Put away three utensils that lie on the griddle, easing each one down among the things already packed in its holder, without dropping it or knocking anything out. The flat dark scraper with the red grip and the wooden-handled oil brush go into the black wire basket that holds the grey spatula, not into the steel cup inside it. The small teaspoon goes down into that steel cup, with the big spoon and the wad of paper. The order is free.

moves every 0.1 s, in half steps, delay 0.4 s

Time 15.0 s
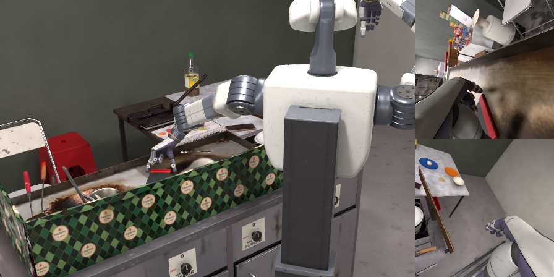C524 R642607725500600500532500595096t515488623i521606624m504606625r487607622l472604602e678598643 L443746729495588453599500488071t515512623i515394623m506456575r490460566l479461560e478666674

L499500498t500489502i499512502
hold
Lt500493500
Lt501495501i501503501m500500499
Lt501489502i501510502m500500497r500499498l500500498
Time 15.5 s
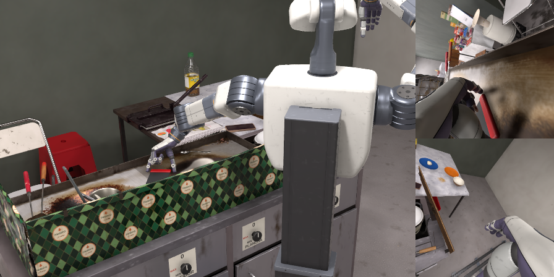C524 R642607725500600500532500595096t515488623i521606624m504606625r487607622l472604602e678598643 L443745729494588453599500488066t515508623i515399625m506456575r490460566l479461560e478666674

Lt502482502i502518502r500500497
Lt502481502i502519502m500500497l501500497
Li501519501m500500497r500500497
Lm500500497r500500497l501499497
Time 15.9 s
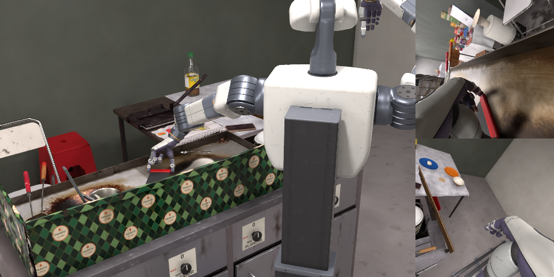C524 R642607725500600500532500595096t515488623i521606624m504606625r487607622l472604602e678598643 L442745729494588453599500488058t514504624i514404625m506456574r490460566l479461560e478665674

Lm500500497r500500497
Lt502481501m500500497r500500497l500500498
Lm500500497r500500497l500500498
hold
L497492497m500500497r500499498l500499498
L491472494
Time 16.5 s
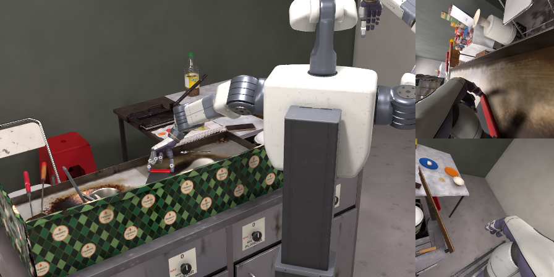C524 R642607725500600500532500595096t515488623i521606624m504606625r487607622l472604602e678598643 L442745729494588453599500488057t514503625i514405626m506456568r490460561l479460555e478665674

L477444486502498499500
L462422473504494499500m500499498r499499499l500499499
L444408460508490500500
L433406449509486498500
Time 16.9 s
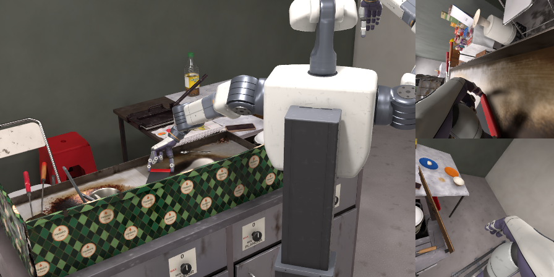C524 R642607725500600500532500595096t515488623i521606624m504606625r487607622l472604602e678598643 L442744728494588453599500488057t515502625i515405626m506456565r490460558l479460552e477665674

L422410442511484499500t500482501r500499499
L417416439511484499500
L416422434511482499500
L415424430510482501500
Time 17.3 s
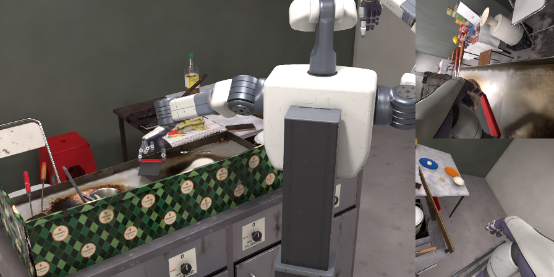C524 R642607725500600500532500595096t515488623i521606624m504606625r487607622l472604602e678598643 L433728722496590456600501493057t515502625i515405626m506455563r490459557l478459551e463656665

L414428426510484501500
L415436424510484501500
L412438419512482501500e487402449
L415442415512482501500
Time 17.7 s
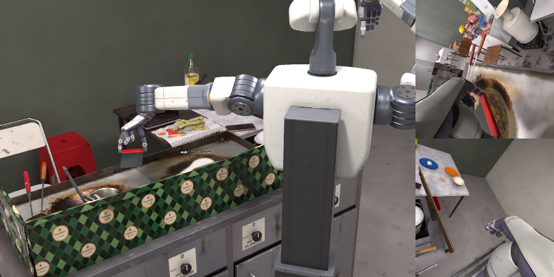C524 R642607725500600500532500595096t515488623i521606624m504606625r487607622l472604602e678598643 L416711709502593464600500506057t515503625i515405626m506455563r490458556l478458551e448639652

L416448412510484501500
L417452408510484503500
L418456404512482503500
L421460399511482505500
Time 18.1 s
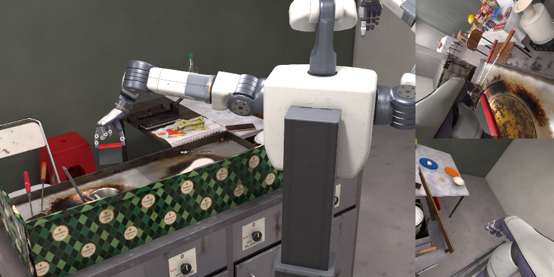C524 R642607725500600500532500595096t515488623i521606624m504606625r487607622l472604602e678598643 L398697693505596472598500518057t515503625i515405626m506455563r490458556l478458551e443618640

L429470394509484504500
L433478387509484504500
L443488386509484504500t499481501r500499499
L453498380511484505500
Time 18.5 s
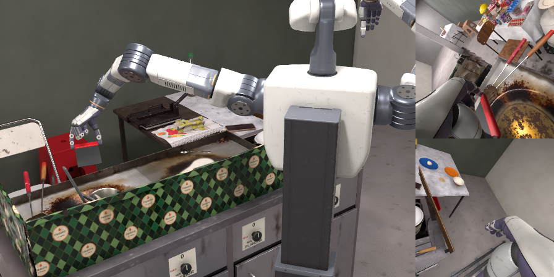C524 R642607725500600500532500595096t515488623i521606624m504606625r487607622l472604602e678598643 L381688674507598481595499530057t515503625i515405626m506455563r490458556l478458551e443603630

L470514378511484505500
L487528377509484504500
L502538389507484504500
L515542405507486506500
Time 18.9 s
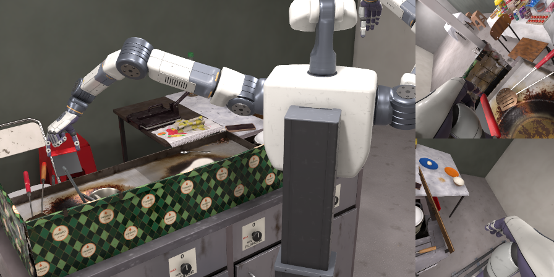C524 R642607725500600500532500595096t515488623i521606624m504606625r487607622l472604602e678598643 L367684651505599489591500541057t515503625i515405626m506455563r490458556l478458551e444597620

L520542425505488505500
L523536446503492503500
L518526463
L512516478502498501500
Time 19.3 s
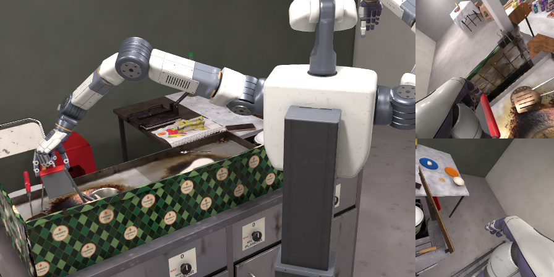C524 R642607725500600500532500595096t515488623i521606624m504606625r487607622l472604602e678598643 L365690627503600497586499551057t514502624i515405626m506455563r490457556l478458551e445594610

L505508489
hold
L500500500
hold
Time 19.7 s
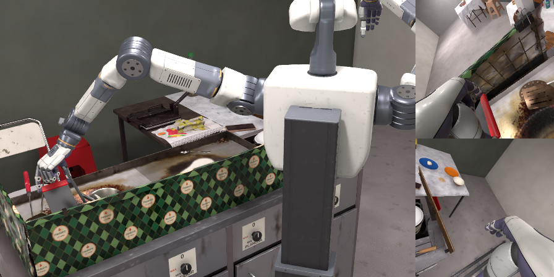C524 R642607725500600500532500595096t515488623i521606624m504606625r487607622l472604602e678598643 L369697616501600499584500555057t514502624i515405626m506455563r490457556l478458551e446593606

hold
L505512495
L509524488498498499500
L515534481
L516536479
L515534481499500502500
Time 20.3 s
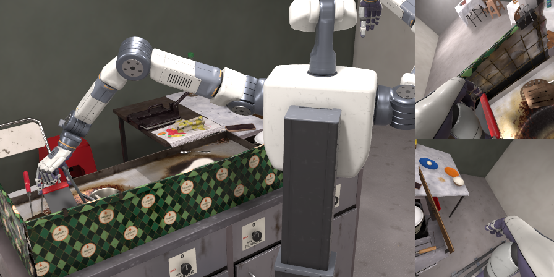C524 R642607725500600500532500595096t515488623i521606624m504606625r487607622l472604602e678598643 L369698615501600500583499555057t514502624i515405626m506455563r490457556l478458551e446593606

L513530483
L510526486t501482501
L507520487
L507518489e497510497
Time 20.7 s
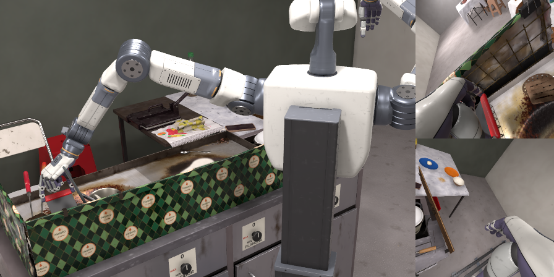C524 R642607725500600500532500595096t515488623i521606624m504606625r487607622l472604602e678598643 L372704612501600499583500556057t514502624i515405626m506455563r490457556l478458551e445595607

L506516491
L506514493
L503510495
hold
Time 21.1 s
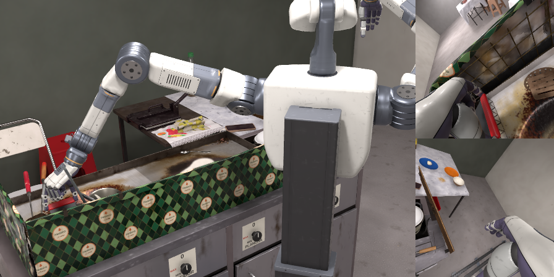C524 R642607725500600500532500595096t515488623i521606624m504606625r487607622l472604602e678598643 L374710609500600499583500556057t514503624i515405626m506455563r490457556l478458551e444597609

hold
L500500500
hold
hold
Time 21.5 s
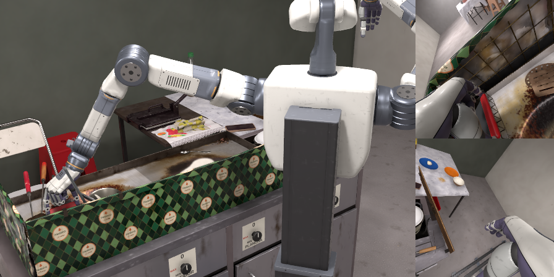C524 R642607725500600500532500595096t515488623i521606624m504606625r487607622l472604602e678598643 L375713607500600499583500556057t514503624i515405626m506455563r490457556l478458551e443598609

Lt501491501i501509501
Lt500499500i500501500
Lt500502500i500498500
Lt500504500i500496500
Lt500506499i500493499m500501503r500501502l500501502
Lt500506499i500494499m500501507r500503503l500501504
Lt500503499m500501509r500502506l500501503
Lr500501504l501501505
Lt501499500m500500505r500500503
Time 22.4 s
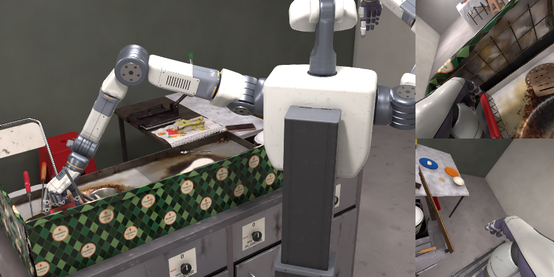C524 R642607725500600500532500595096t515488623i521606624m504606625r487607622l472604602e678598643 L375713607500600499583500556061t514506624i515402625m506455563r490457556l478458551e443598609

Lr500500502l501501504
L498490508498498499500r500500502
L494472521r500500502
L493454542497492497500r500500502l500500501
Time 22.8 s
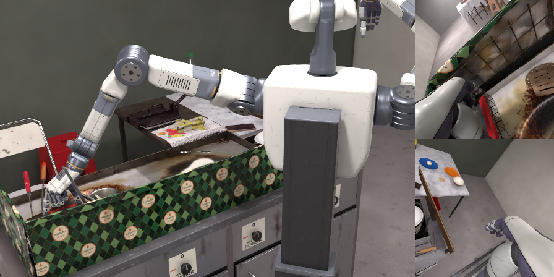C524 R642607725500600500532500595096t515488623i521606624m504606625r487607622l472604602e678598643 L375713607500600499583500556069t514510623i515396624m506457571r490460561l478460555e443598609

L501440560493484494500r500500502
L519438577490476491500t500487501i500512501r500500502
L539446587488470489500t500484497
L560464588487466486500t500486495i500512498
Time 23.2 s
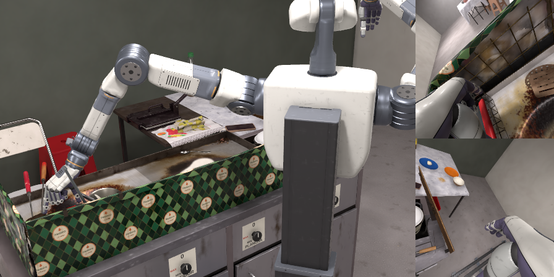C524 R642607725500600500532500595096t515488623i521606624m504606625r487607622l472604602e678598643 L375710609500600498582501557068t515510623i515396624m506457574r490460564l479461559e444597609

L578482587488462484500t500489488i500510489
L589500579490464485500t501490485i501513482
L595512572490464483500t501487488i501511485
L599524565490464483500t501488493i502510492
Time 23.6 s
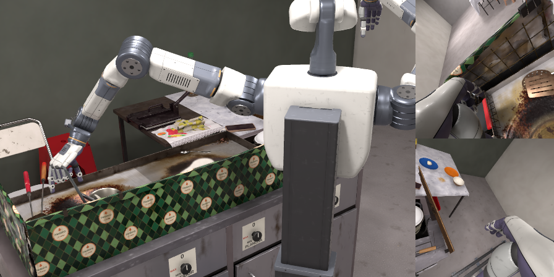C524 R642607725500600500532500595096t515488623i521606624m504606625r487607622l472604602e678598643 L378698623506599492572501569053t515499624i515406626m506457574r490460566l479461560e445593613

L601532558492464481500t499499499i499499501
L604540554492462481500t500496498i501505498m500500499r500500499l500500499
L603546550494462482500t500501499i500502499m500500501r499500500l501500500
L604552546495464480500t500496498i501507497m500500499r500500499l500500499
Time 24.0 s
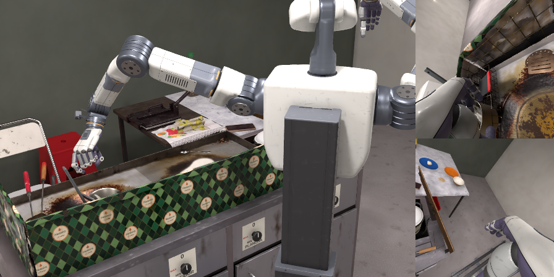C524 R642607725500600500532500595096t515488623i521606624m504606625r487607622l472604602e678598643 L397696640520597488552500585030t516485609i516422609m506457574r490460566l479461560e444596621

L599556539497464481500t500498500i500502500m500500501r500500501l500500501
L599564534497464479500t500499500i500502500r500499500l500501500
L594568527499464481500t501495499i501505499m500500498r500499498l500500498
L588574519501464482500t501500500i500501500m500499500r499500500l501500500
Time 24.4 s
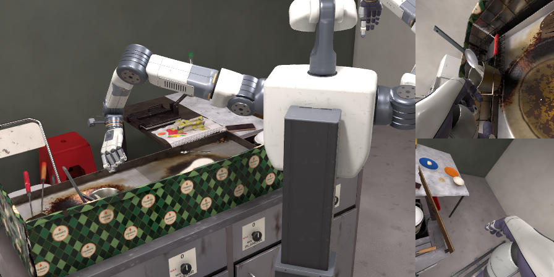C524 R642607725500600500532500595096t515488623i521606624m504606625r487607622l472604602e678598643 L419704652535593490528500596022t516479606i517427607m506457573r490460565l479461559e442605628

L581580513503466482500t501496499i501504499m500500498r500500499l500499499
L565576505502472486500t500502501i499497501m500500502r500500502l500500501
L548566498501480490500r500500501l500500501
L530550496502488494500
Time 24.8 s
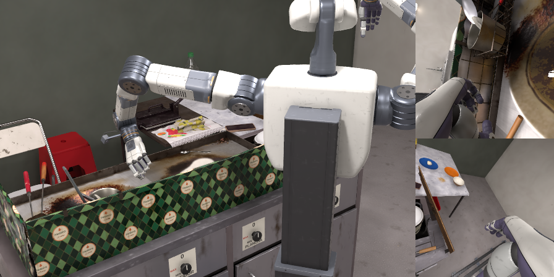C524 R642607725500600500532500595096t515488623i521606624m504606625r487607622l472604602e678598643 L440716659549587498502501600018t516477606i517431607m506457574r490459565l479461559e442615634

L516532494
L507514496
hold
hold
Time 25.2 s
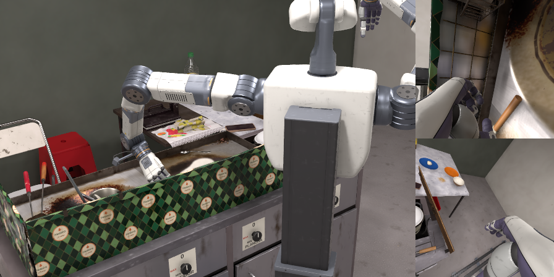C524 R642607725500600500532500595096t515488623i521606624m504606625r487607622l472604602e678598643 L454731661557582510482501598017t517476606i517431607m506457574r490459566l478461559e442624640

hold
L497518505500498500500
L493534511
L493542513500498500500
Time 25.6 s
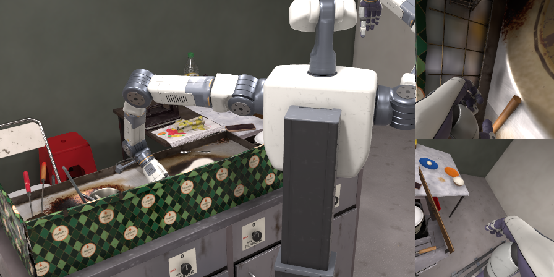C524 R642607725500600500532500595096t515488623i521606624m504606625r487607622l472604602e678598643 L457736660558581512480500598018t517477606i517430607m506456575r490460566l478461560e443627641

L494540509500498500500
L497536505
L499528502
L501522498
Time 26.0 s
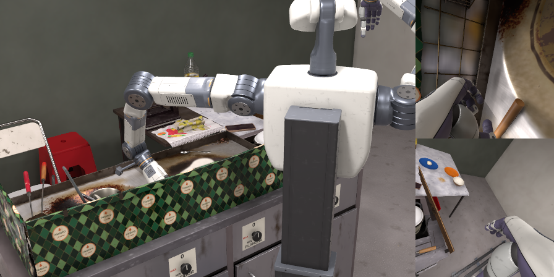C524 R642607725500600500532500595096t515488623i521606624m504606625r487607622l472604602e678598643 L456739661558581512479500598018t517477606i517430607m506456575r490460566l478461560e443630643

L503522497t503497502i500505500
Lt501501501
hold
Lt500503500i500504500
